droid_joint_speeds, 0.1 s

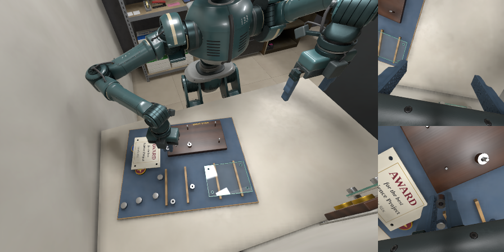R joints 67 73 -73 113 -98 88 -119, 398 -349 77, 1 0 -100, 38 93 0, 15. L joints 123 20 -102 78 -60 97 -124, 483 81 325, 0 0 -100, 0 100 0, 110. Torso joints 356. Base. Camera 756 -308 685, -58 9 -81, 26 96 -8

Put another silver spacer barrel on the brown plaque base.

[-0.04, 0.02, 0.02, 0.74, -0.02, 0.09, 0.71, 1.00, 0.00, 0.00, 0.00, 0.00, 0.00, 0.00, 0.00, 0.00, 0.000, 0.000, 0.000, 0.00]
